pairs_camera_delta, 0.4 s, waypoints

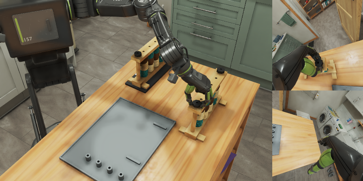R -428 52 857, 2 75 66, 34 62 -71, 96, tips 15 -12 123, 21 106 124, 4 106 125, -13 107 122, -28 104 102. L 223 45 1088, 3 75 66, -97 -13 19, 25, tips 16 -26 124, 24 -66 125, 6 -66 125, -10 -40 61, -21 -40 56. Base. Camera 938, -2 -75 -66

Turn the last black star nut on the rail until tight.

R: position x=+1 y=+0 z=+0 rotation rx=+0.0 ry=+0.0 rz=+0.1 | L: position x=+1 y=+0 z=+1 rotation rx=+0.7 ry=+31.9 rz=+28.2 grip=-15 thumb thumb_x=+0 thumb_y=-16 thumb_z=-4 index index_x=-2 index_y=+8 index_z=-2 middle middle_x=+0 middle_y=+7 middle_z=-2 ring ring_x=+0 ring_y=+0 ring_z=-3 little little_x=+0 little_y=-1 little_z=-3
